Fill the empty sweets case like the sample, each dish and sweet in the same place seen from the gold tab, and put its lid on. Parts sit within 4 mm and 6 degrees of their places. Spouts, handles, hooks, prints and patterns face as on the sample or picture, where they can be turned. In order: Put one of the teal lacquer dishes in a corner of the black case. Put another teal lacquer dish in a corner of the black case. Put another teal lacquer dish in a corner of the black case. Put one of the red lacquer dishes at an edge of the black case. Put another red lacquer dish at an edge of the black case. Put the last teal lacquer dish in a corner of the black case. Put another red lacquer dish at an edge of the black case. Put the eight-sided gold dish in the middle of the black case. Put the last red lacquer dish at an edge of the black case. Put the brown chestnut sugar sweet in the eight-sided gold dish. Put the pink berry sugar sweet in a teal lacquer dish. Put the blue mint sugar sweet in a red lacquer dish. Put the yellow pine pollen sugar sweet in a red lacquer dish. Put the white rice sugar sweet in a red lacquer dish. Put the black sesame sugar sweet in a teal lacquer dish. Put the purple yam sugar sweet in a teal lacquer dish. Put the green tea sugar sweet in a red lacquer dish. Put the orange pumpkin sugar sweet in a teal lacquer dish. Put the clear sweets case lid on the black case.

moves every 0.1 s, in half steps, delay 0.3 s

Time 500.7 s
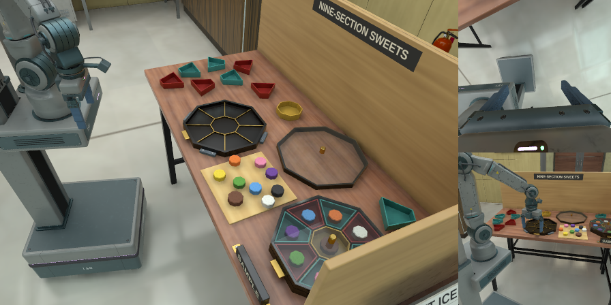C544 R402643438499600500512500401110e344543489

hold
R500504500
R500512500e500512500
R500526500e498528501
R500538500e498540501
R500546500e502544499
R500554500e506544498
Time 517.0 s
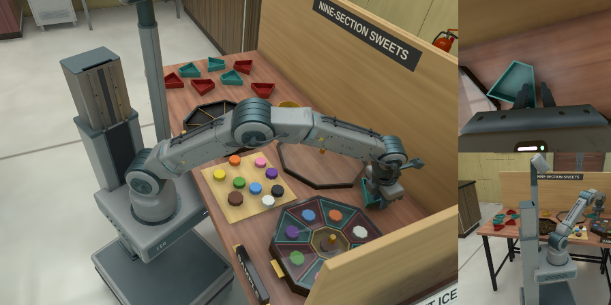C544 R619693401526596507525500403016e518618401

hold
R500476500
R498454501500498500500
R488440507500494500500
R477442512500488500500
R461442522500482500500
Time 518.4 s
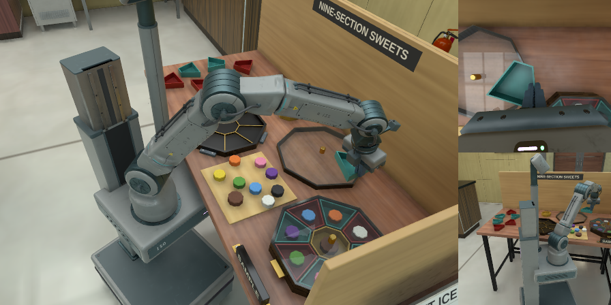C544 R598672413523597513550500414002e498599403

R401500554501472502500
R401500554500470500500
R399500555498470501500
R399498555500472503500
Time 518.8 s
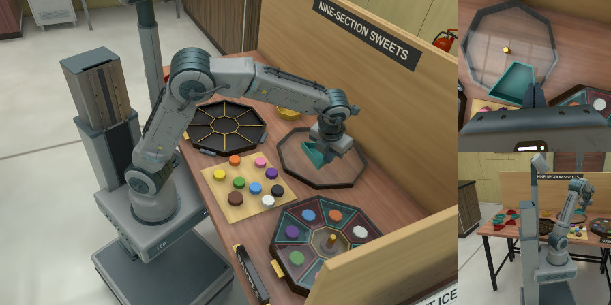C544 R577671425520596518568500426002e481590407

R401498554501472502500
R401498554500472500500
R399500555500470500500
R399500555501470502500
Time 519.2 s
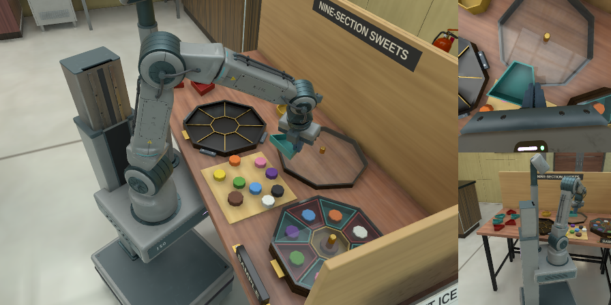C544 R556671437515597521582500442002e465585413

R401500554501472502500
R399498555498472501500
R399500555498472501500
R406508551501470502500
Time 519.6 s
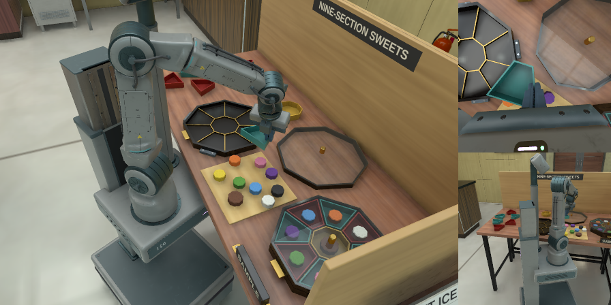C544 R534671448511597524592500461002e447583421

R414518545501470502500
R429526538501474502500
R441534531500476500500
R461536522500482500500
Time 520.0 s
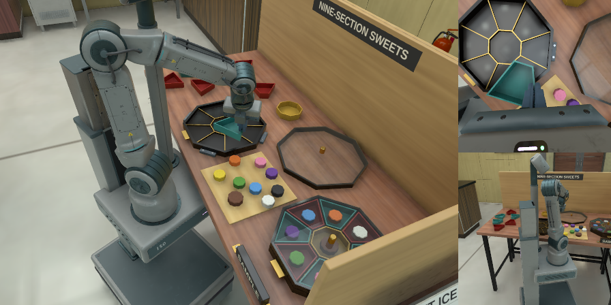C544 R514672460505597525598500481002e431584426

R477532512500488500500
R491522504501494502500
R498512501
hold
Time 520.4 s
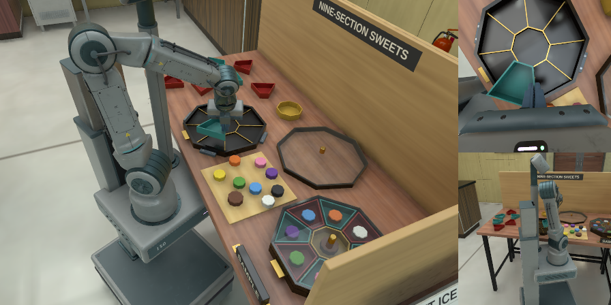C544 R501679467501597525600500498002e425585425

hold
hold
R502518496
R504536492
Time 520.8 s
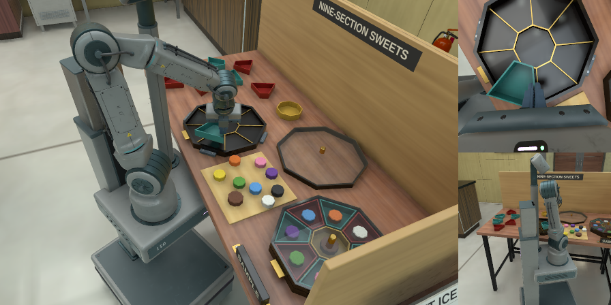C544 R500682467500597526600500501002e427585425

R504540492
R502532496
R500524497
R502516499
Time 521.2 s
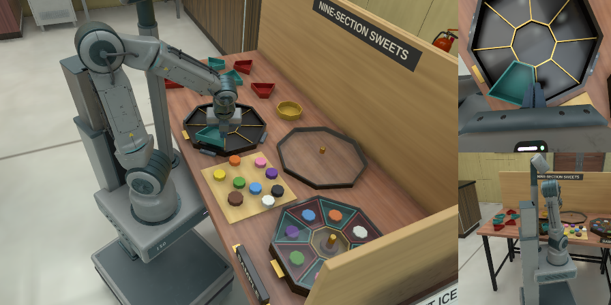C544 R500687466499597526600500501002e430584424

R500508500
hold
hold
R500500500500500500500
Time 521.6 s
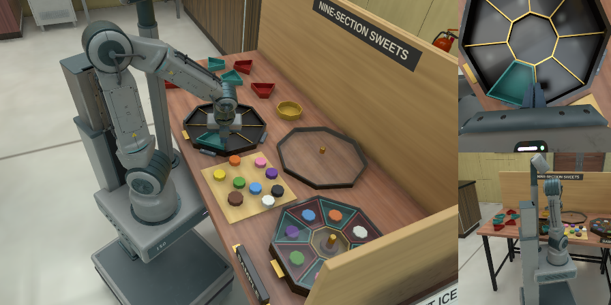C544 R501691466499596526600500501002e434584423

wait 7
R500500500500500500513
hold
hold
hold
R500494500
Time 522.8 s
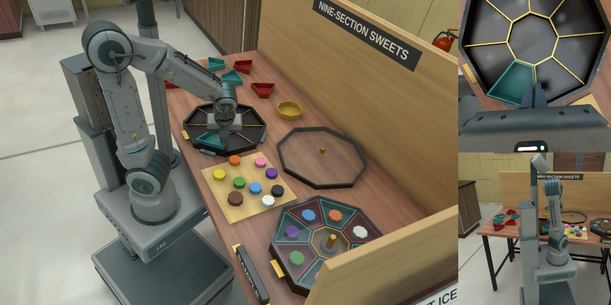C544 R501691466500596526600500501015e434584423

R500476500497500500500
R498456501
R497440500
R499434498
R500444500
